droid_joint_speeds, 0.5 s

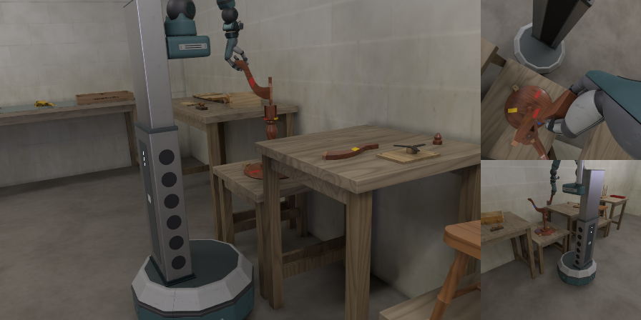R joints -26 18 140 18 -138, 379 117 1114, 63 -14 -76, -73 24 -64, 13, tips 16 26 124, 16 64 125, 7 45 63. Torso joints 868. Base. Camera -468 -1550 1154, 42 87 -26, 89 -45 -6

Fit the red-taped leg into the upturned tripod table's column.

[-0.08, 0.12, -0.02, -0.09, -0.18, 1.00, 0.000, 0.000, 0.000, 0.000, 0.000, 0.000, 0.000, 0.000, 0.000, 0.000, 0.000, 0.000, 0.000]
